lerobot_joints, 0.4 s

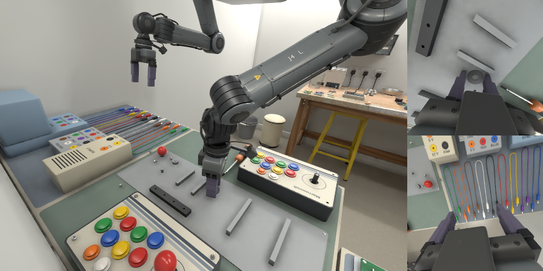R joints -31 -6 8 136 8 -95 -19, 275 -290 223, 17 0 -99, 0 -100 0, 94. L joints 41 27 -82 70 -56 -33 49, 401 167 12, 0 0 -100, -94 -34 0, 41. Torso joints 653. Base. Camera 750 375 400, -71 -51 -48, -60 80 4
{"right_j1.pos": -31.2, "right_j2.pos": -6.4, "right_j3.pos": 8.4, "right_j4.pos": 136.4, "right_j5.pos": 8.3, "right_j6.pos": -95.1, "right_j7.pos": -18.9, "right_grip.pos": 100, "left_j1.pos": 40.6, "left_j2.pos": 27.1, "left_j3.pos": -82.2, "left_j4.pos": 70.3, "left_j5.pos": -56.0, "left_j6.pos": -33.4, "left_j7.pos": 49.4, "left_grip.pos": 43, "t1.pos": 652.7, "forward.pos": 0.0, "left.pos": 0.0, "turn_left.pos": 0.0}

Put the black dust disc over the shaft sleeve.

{"right_j1.pos": -31.3, "right_j2.pos": -6.4, "right_j3.pos": 8.4, "right_j4.pos": 136.5, "right_j5.pos": 8.3, "right_j6.pos": -95.2, "right_j7.pos": -18.9, "right_grip.pos": 100, "left_j1.pos": 40.5, "left_j2.pos": 27.1, "left_j3.pos": -82.3, "left_j4.pos": 70.3, "left_j5.pos": -55.8, "left_j6.pos": -33.4, "left_j7.pos": 49.4, "left_grip.pos": 39, "t1.pos": 652.6, "forward.pos": 0.0, "left.pos": 0.0, "turn_left.pos": 0.0}
